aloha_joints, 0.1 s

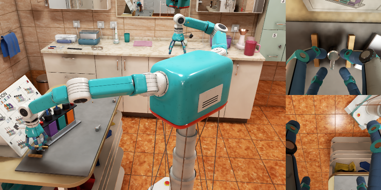R joints 86 76 -54 112 -69 105 149, 390 -299 319, 0 0 -100, 0 100 0, 126, tips 0 -73 123, 72 0 123, 0 72 123, -72 0 123. L joints 59 92 -98 56 -56 62 -33, 338 740 51, -1 0 -100, 100 1 -1, 34, tips 0 24 123, 24 0 123, 0 -24 123, -23 0 123. Torso joints 494. Base. Camera -766 980 868, 68 -57 -47, -64 -77 0
[1.023, 1.599, -1.709, 0.976, -0.970, 1.081, -0.569, 0.27, 0.000, 0.024, 0.123, 0.024, 0.000, 0.123, 0.000, -0.024, 0.123, -0.023, 0.000, 0.123, 1.499, 1.334, -0.950, 1.953, -1.211, 1.841, 2.599, 1.00, 0.000, -0.073, 0.123, 0.072, 0.000, 0.123, 0.000, 0.072, 0.123, -0.072, 0.000, 0.123, 0.494, 0.000, 0.000, 0.000]

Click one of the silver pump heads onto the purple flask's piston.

[1.022, 1.596, -1.711, 0.970, -0.967, 1.081, -0.542, 0.27, 0.000, 0.024, 0.123, 0.024, 0.000, 0.123, 0.000, -0.024, 0.123, -0.024, 0.000, 0.123, 1.499, 1.334, -0.950, 1.954, -1.211, 1.841, 2.599, 1.00, 0.000, -0.073, 0.123, 0.072, 0.000, 0.123, 0.000, 0.072, 0.123, -0.072, 0.000, 0.123, 0.494, 0.000, 0.000, 0.000]
